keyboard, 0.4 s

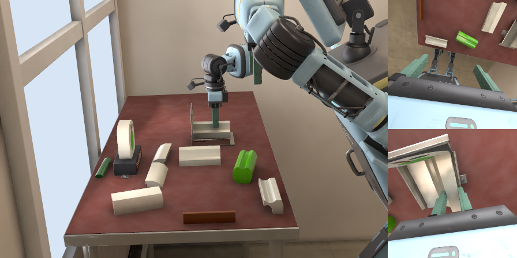R 47 625 1763, -2 100 -3, 1 3 100, 28. L 145 346 1348, 0 100 0, 1 0 100, 110. Base. Camera 1556, -2 34 94, 100 5 0

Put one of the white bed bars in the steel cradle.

R> f1 z11
